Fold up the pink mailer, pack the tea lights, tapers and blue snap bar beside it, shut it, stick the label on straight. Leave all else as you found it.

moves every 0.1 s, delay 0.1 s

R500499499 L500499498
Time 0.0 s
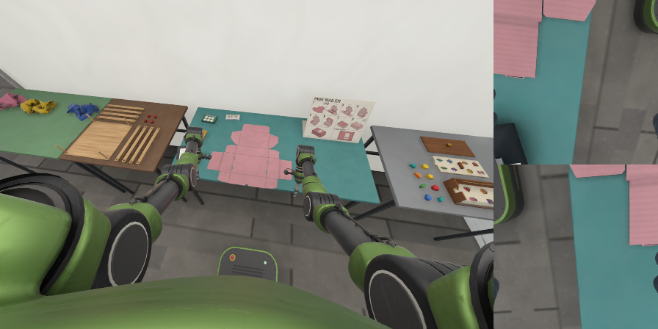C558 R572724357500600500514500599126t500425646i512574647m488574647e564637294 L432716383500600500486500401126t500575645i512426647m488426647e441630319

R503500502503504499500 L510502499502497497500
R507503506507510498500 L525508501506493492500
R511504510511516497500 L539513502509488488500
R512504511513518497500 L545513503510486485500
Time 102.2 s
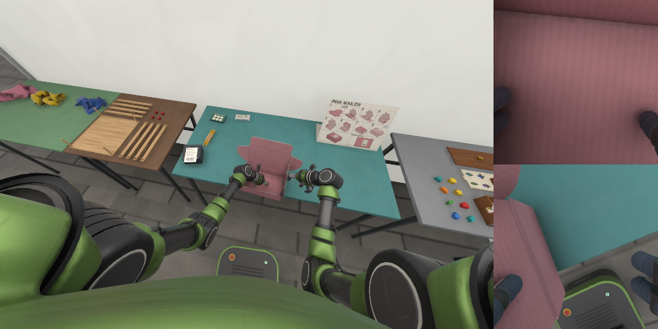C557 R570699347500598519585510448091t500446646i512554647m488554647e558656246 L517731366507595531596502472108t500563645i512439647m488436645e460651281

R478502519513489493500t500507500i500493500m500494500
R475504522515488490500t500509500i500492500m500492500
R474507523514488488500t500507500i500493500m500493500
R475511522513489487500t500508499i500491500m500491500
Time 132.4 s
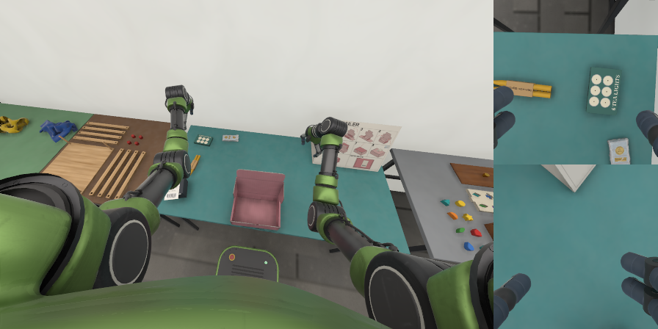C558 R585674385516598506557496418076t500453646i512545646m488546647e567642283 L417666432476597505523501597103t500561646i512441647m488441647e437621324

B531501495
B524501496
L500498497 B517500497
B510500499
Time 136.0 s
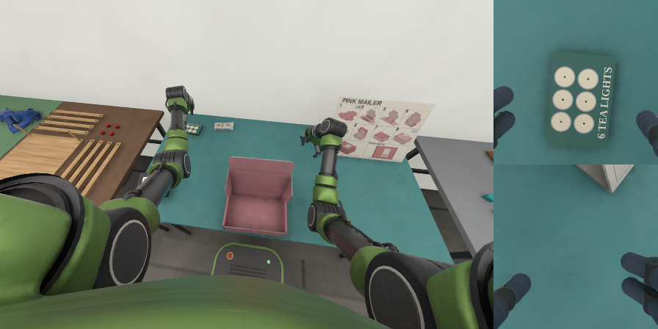C558 R585674386516598507557496418076t500453646i512545646m488546647e568641286 L417666433476597505523500597103t500561646i512441647m488441647e437619327

hold
hold
hold
L500500499
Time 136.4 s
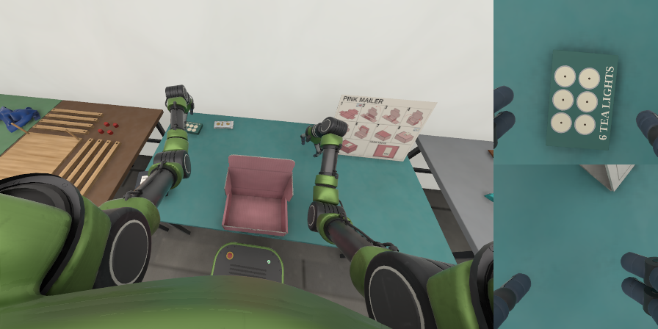C558 R585673386516598507557496418076t500453646i512545646m488546647e568642286 L417666433476597505523501597103t500561646i512441647m488441647e437621327

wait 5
L500499498
hold
L500498498
hold
hold
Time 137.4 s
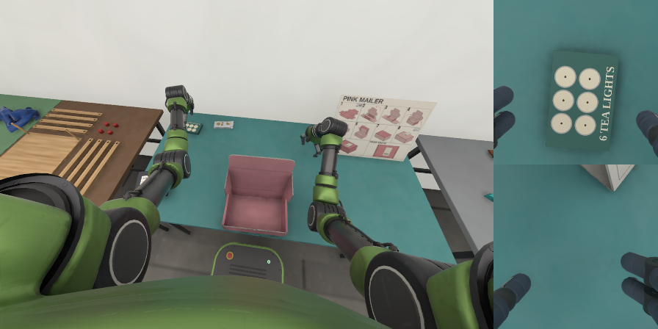C558 R585674386516598507557496418076t500453646i512545646m488546647e568642286 L417666433476597505523501597103t500561646i512441647m488441647e437621327

hold
L500514501
L500528503
L500538503t500496500i500503500m500502500
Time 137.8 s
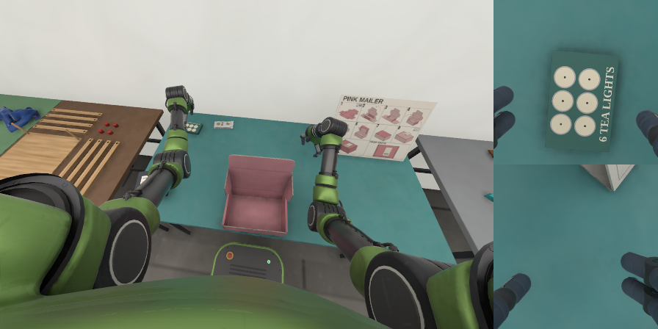C558 R585673386516598507557496418076t500453646i512545646m488546647e568642286 L416668433476597505523500597103t500561646i512441647m488441647e437621327

L500535502501500500500t500497500
L501527500t500496500i500504500m500504500
L501519499i500502500m500501500
Lt500494500i500504500m500504500
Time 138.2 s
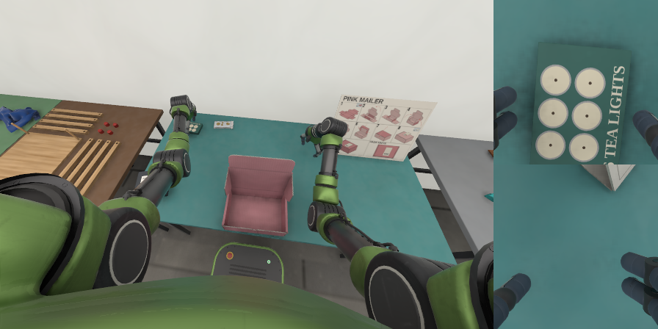C558 R585674386516598507557496418076t500453646i512545646m488546647e568642286 L417680434477597505523500597097t500557646i512444647m488443647e437620328

L500504499t500499500i500501500m500500499
L500500499t500496500i500504500m500503500
Lt500497500i500504500m500503500
Lt500496500i500505500m500506500
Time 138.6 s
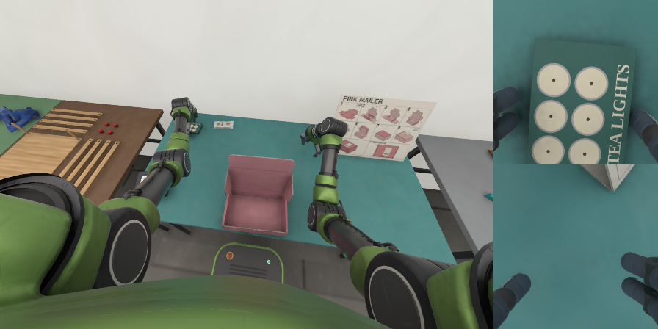C558 R585674386516598507557496418076t500453646i512545646m488546647e568642286 L417682434476597506523500597091t500554646i512446647m488444646e437620328

Lt500496500i500505500
Lt500495500i500505500m500505500
Li500505500m500506500
Lt500495500i500505500m500506500
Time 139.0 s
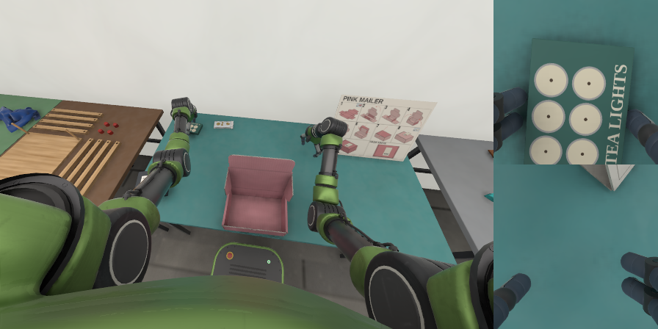C558 R585674386516598507557496418076t500453646i512545646m488546647e568642286 L417682434476597505523500597082t500549646i512452647m488448646e437620328

Lt500500499i500505500m500506500
Lt500501500i500499500m500506501
Lt500501500i500499500m500506501
Li500499500
Lm500505500
Lt500496500i500503500m500502500
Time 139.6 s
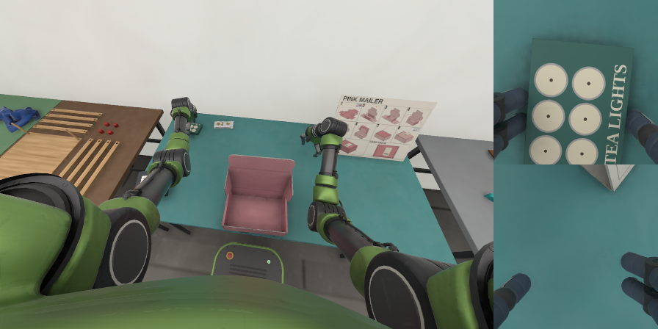C557 R585674386516598507557496418076t500453646i512545646m488546647e568642286 L417682434476597505523500597079t500549645i512453647m488454647e437619328

Lt500492500i500505500m500504500
Lt500489500i500508500m500507500
L500498499t500491500
L500490499t500491500i500508500m500510500
L500480499
L500468499
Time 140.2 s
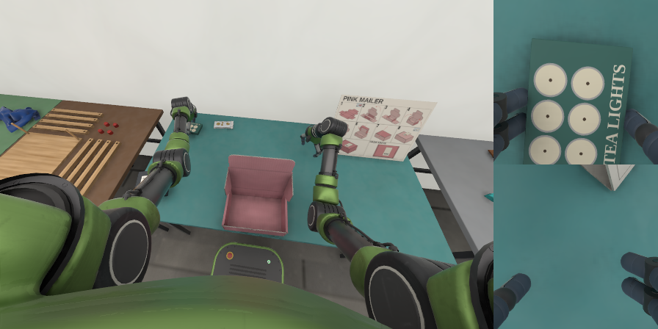C558 R585674386516598506557496418076t500453646i512545646m488546647e568642286 L417680434477597505523500597075t500547646i512454647m488455647e437619328

L500463498
L500468498
L501478498
L501488499
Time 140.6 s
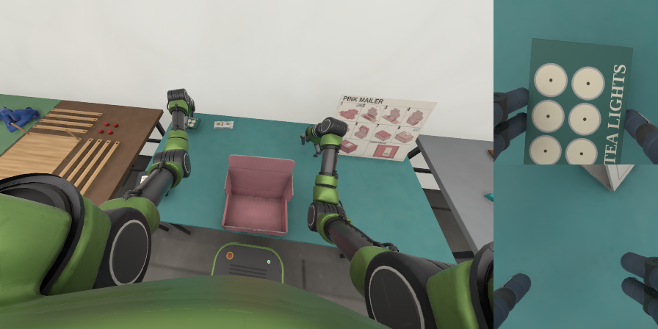C558 R585673386516598507557496418076t500453646i512545646m488546647e568642286 L416670434476597506523500597075t500547646i512455647m488455647e437620327

L501494499
hold
hold
R518490489498504501500 L500481498
R536481480497508501500 L500466498
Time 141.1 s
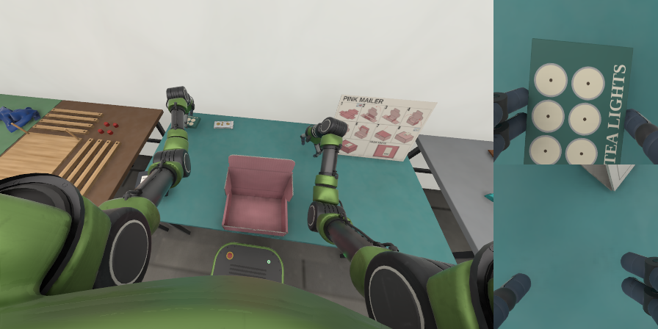C558 R585674386516598507557496418076t500453646i512545646m488546647e568642286 L417668434476597506523500597075t500547646i512455647m488455647e437620328

R552473473496511502500 L500464498
R555471472496513502500 L500476498
R557471474496514501500
R557472477496515500500 L500495499
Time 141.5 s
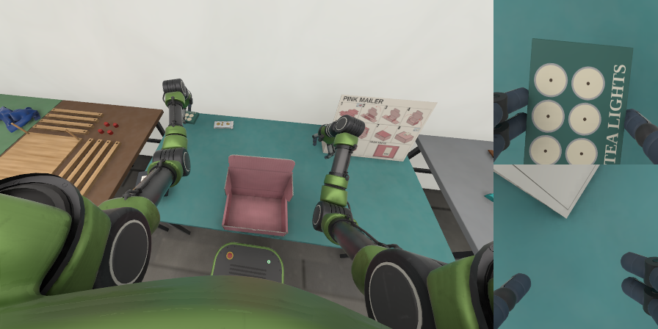C558 R597668379515599502549494413076t500453646i512545646m488546647e573641286 L417659434477597506523500597075t500547646i512455647m488455647e437619328

R558473480497516500500
R559473482498517500500
R560472484498517500500
R560472486499517500500
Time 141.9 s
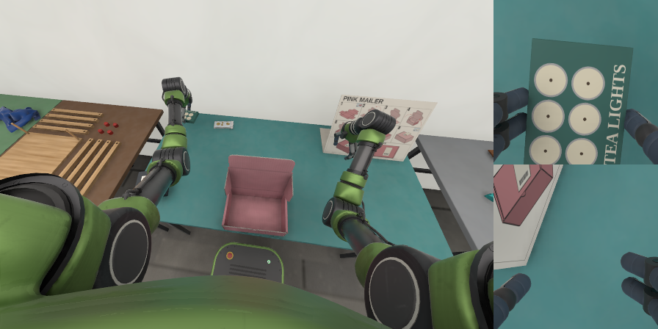C558 R619657371514599495531491405076t500453646i512545646m488546647e582638287 L416658434477597506523500597075t500547646i512455647m488455647e437619328

R560473488500518500500
R561473490501518500500
R561473490501518500500
R561473490501518499500
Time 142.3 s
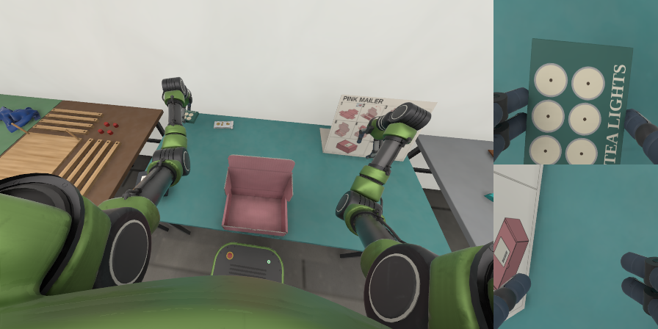C558 R639648367512599492510490401076t500453646i512545646m488546647e592632290 L416657434476597506523500597075t500547646i512455647m488455647e437619329

R561473490501517499500
R560473489502517499500
R560472488502517499500
R560472487502517499500
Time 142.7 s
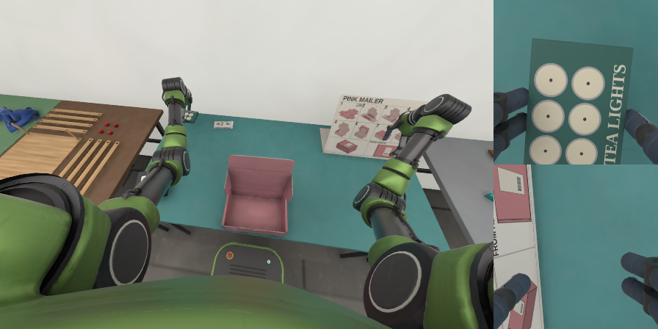C558 R660639363510599490490491401076t500453646i512545646m488546647e603622293 L416657434476597506523500597075t500547646i512455647m488455647e437619328

R559471485503516500500
R558471484503516500500
R557470481503516500500
R556469479503515500500
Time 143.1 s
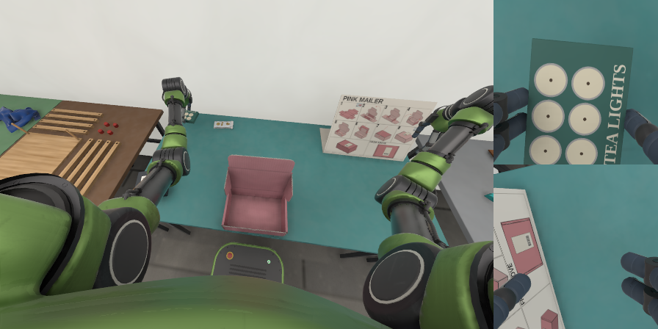C558 R681630359508599491470494405076t500453646i512545646m488546647e615611293 L416657434476597506523500597075t500547646i512455647m488455647e437619328

R555469476503515500500
R554469474503515500500
R552469471503515501500
R549469469503515501500
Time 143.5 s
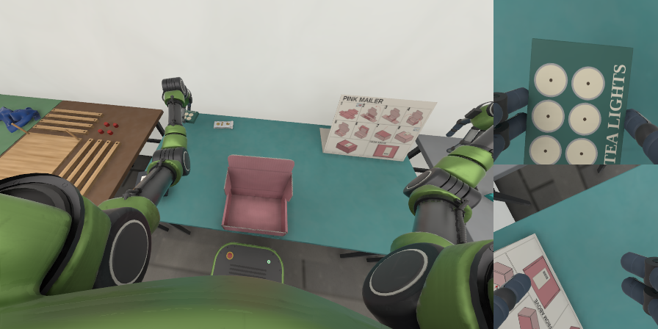C558 R700620352505600493453496412076t500453646i512545646m488546647e626598291 L416657434476597506523500597075t500547646i512455647m488455647e437619328

R540473471503512501500
R530478476503510501500
R516486485
R507492492
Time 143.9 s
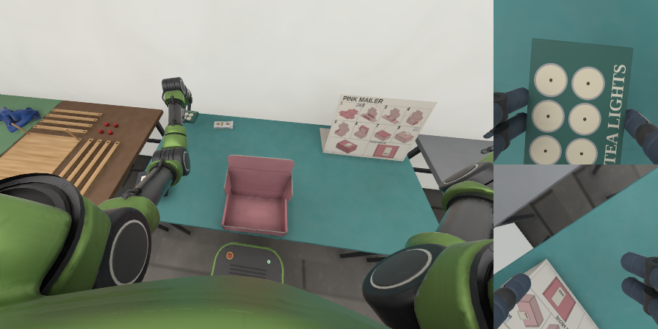C557 R715611342502600496440498420076t500453646i512545646m488546647e634584287 L416657434476597506523500597075t500547646i512455647m488455647e436619329

R500497498
hold
hold
hold
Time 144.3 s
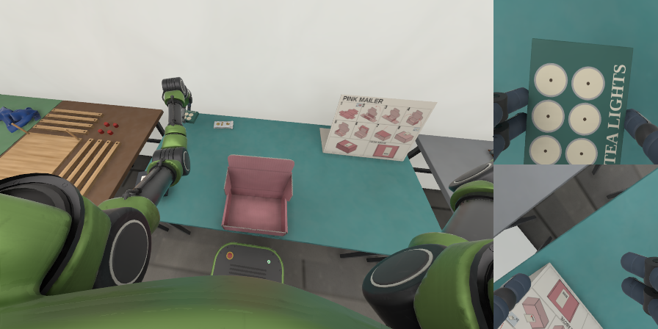C558 R717609340502600497438499421076t500453646i512545646m488546647e635582286 L416657434476597506523500597075t500547646i512455647m488455647e437619329

hold
R498498498 L498500499
R497497498
hold
hold
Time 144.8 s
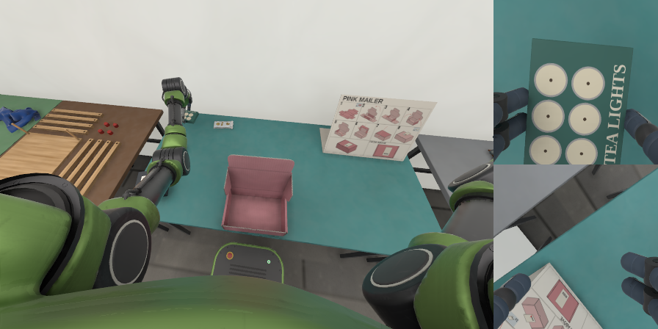C558 R717609340502600497439499421076t500453646i512545646m488546647e635582286 L416658434476597506523500597075t500547646i512455647m488455647e436619329

hold
hold
B500504502
B501511506
R497498499 B501520511
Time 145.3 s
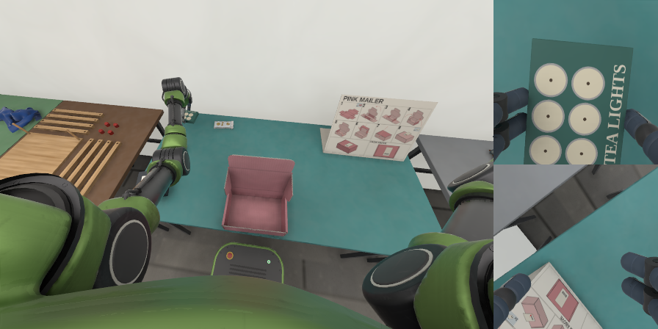C557 R716610340502600497439499421076t500453646i512545646m488546647e635582286 L416657434476597506523500597075t500547646i512455647m488455647e436619329

B502529515
B502538520
B503547524
B503553528
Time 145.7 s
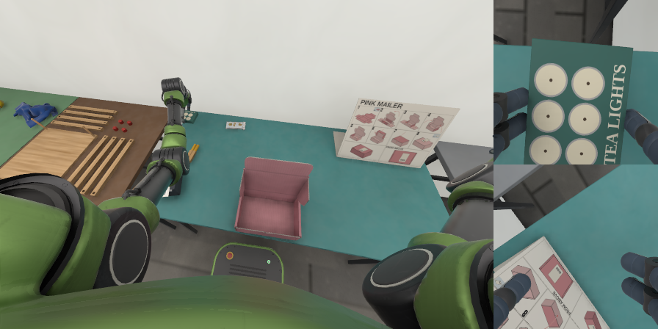C557 R716609341502600497439499421076t500453646i512545646m488546647e637583284 L415658434476597506523500597075t500547646i512455647m488455647e438618329

B503559530
B503564533
B503568536
B504571538
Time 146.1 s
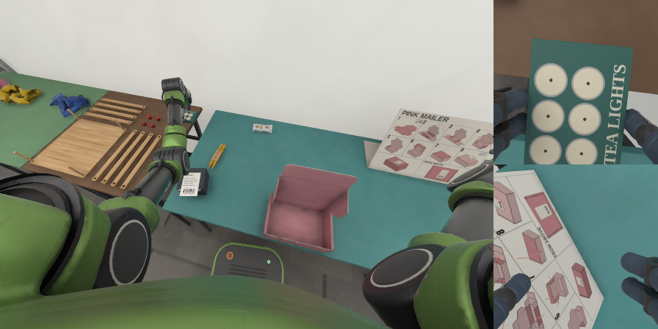C558 R716609340502600497439499421076t500453646i512545646m488546647e638583283 L415658434476597506523500597075t500547646i512455647m488455647e440619329

B504573539
B504575539
B503575540
B503574539
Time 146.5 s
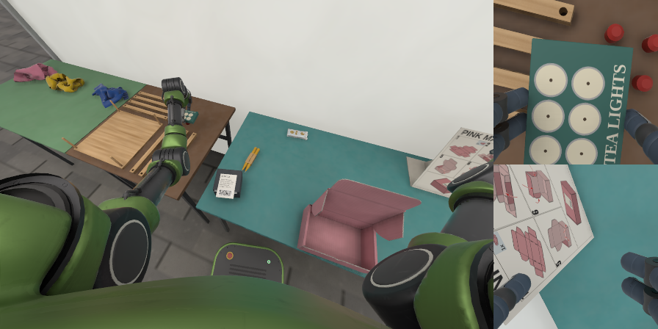C558 R717609340502600496439499421076t500453646i512545646m488546647e639583282 L416658434476597506523500597075t500547646i512455647m488455647e441619328

B503571538
B503567535
B503562533
B503557530
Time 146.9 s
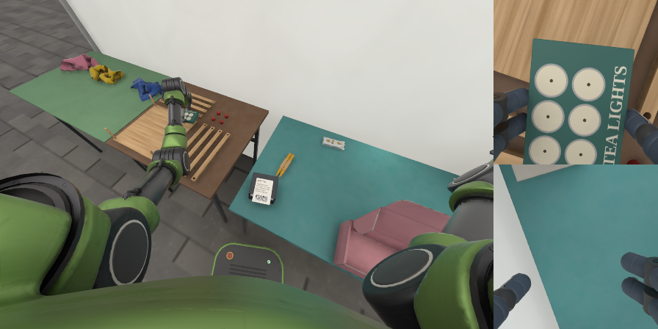C558 R717609340502600497439499421076t500453646i512545646m488546647e640583283 L416658434477597506523500597075t500547646i512455647m488455647e441619328

B503551527
B503543523
B502535519
B502527514
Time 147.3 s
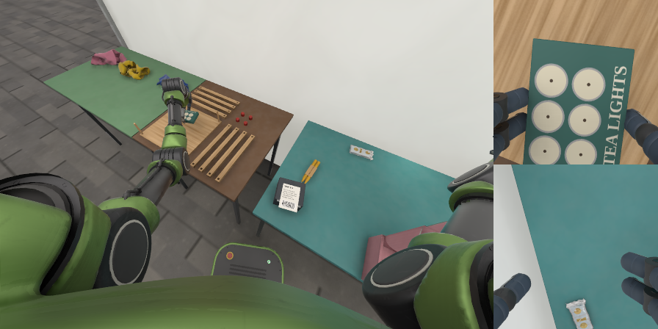C558 R717608340503600496439499421076t500453646i512545646m488546647e638583284 L417658434477597506523500597075t500547646i512455647m488455647e440619328

B501518509
B501509505
hold
hold
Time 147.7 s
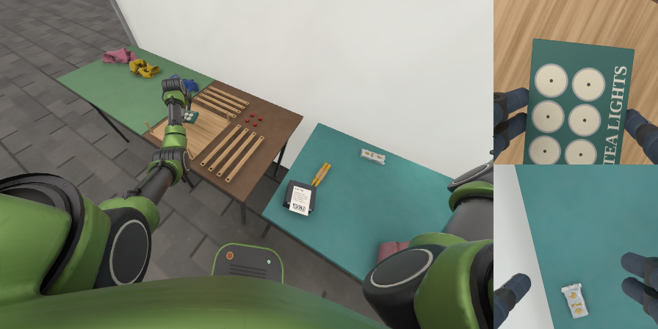C558 R717609340503600497439499421076t500453646i512545646m488546647e636583285 L416658434477597506523500597075t500547646i512455647m488455647e438619328

hold
hold
hold
R484512509499498502500 L500482499500500500500
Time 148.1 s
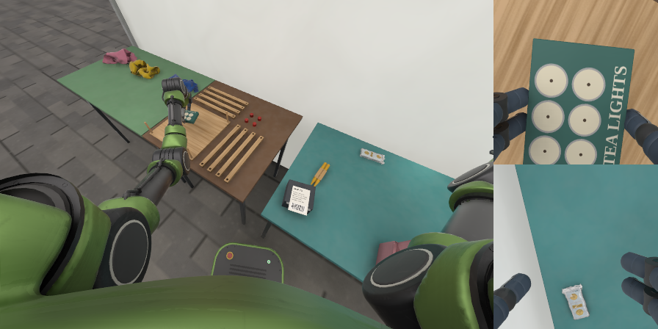C558 R717609340502600497439499421076t500453646i512545646m488546647e635582286 L416658434476597506523500597075t500547646i512455647m488455647e436619329

R472528519497496505500 L502467499
R461541527496494507500 L502465499
R459544528496493507500 L498478499
R457544528496492506500 L496491499500500499500
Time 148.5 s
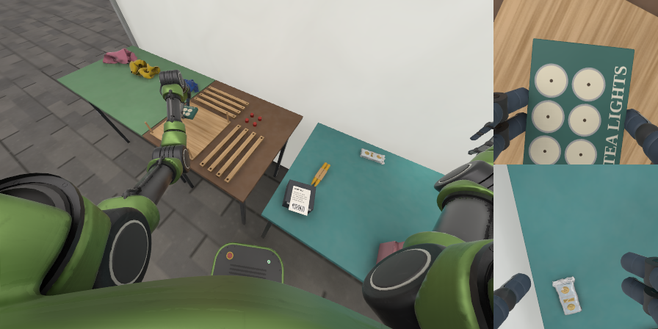C557 R708619347497600493442493418076t500453646i512545646m488546647e632586289 L417649434476597506523500597075t500547646i512455647m488455647e437617330

R457544526496491505500
R457544525496490504500
R458545525496490502500
R461547525497490499500
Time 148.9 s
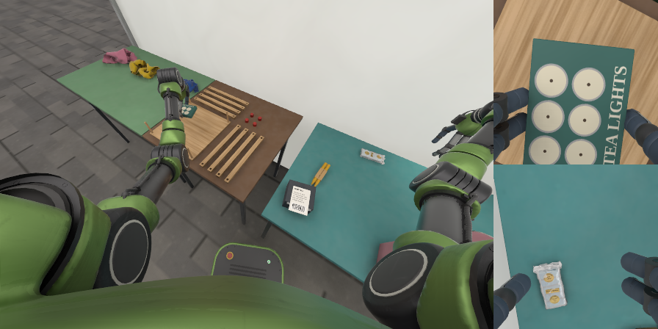C558 R694634356492599488452486413076t500453646i512545646m488546647e626594293 L416648434477597506523500597075t500547646i512455647m488455647e436616330

R463548527499490497500
R466548530502493495500
R468547533505496494500
R470544535509502495500
